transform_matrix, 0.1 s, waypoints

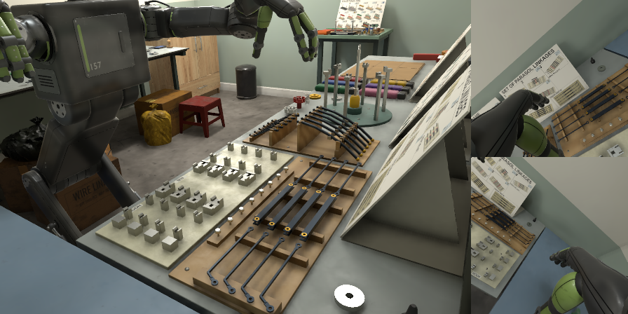R 356 -374 335, 0 -1 -100, 100 0 0, 96, tips 15 -12 123, 21 106 124, 4 106 125, -13 107 122, -28 104 102. L 584 59 292, 0 0 -100, -100 0 0, 96, tips 15 12 123, 21 -106 124, 4 -106 125, -13 -107 122, -28 -104 102. Base. Camera 934 -618 420, -52 74 -43, 83 56 -6
right matrix: -0.001 1.000 0.003 0.356 1.000 0.001 -0.007 -0.374 -0.007 0.003 -1.000 0.335; gripper: 0.096; thumb: 0.015 -0.012 0.123; index: 0.021 0.106 0.124; middle: 0.004 0.106 0.125; ring: -0.013 0.107 0.122; little: -0.028 0.104 0.102
left matrix: 0.003 -1.000 0.002 0.584 -1.000 -0.003 -0.005 0.059 0.005 -0.002 -1.000 0.292; gripper: 0.096; thumb: 0.015 0.012 0.123; index: 0.021 -0.106 0.124; middle: 0.004 -0.106 0.125; ring: -0.013 -0.107 0.122; little: -0.028 -0.104 0.102
base: 0.000 0.000 0.000

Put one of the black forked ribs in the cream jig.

right matrix: 0.000 1.000 -0.001 0.362 1.000 0.000 0.001 -0.383 0.001 -0.001 -1.000 0.330
left matrix: 0.000 -1.000 -0.001 0.588 -1.000 0.000 0.001 0.048 -0.001 0.001 -1.000 0.289
base: -0.001 0.001 0.000
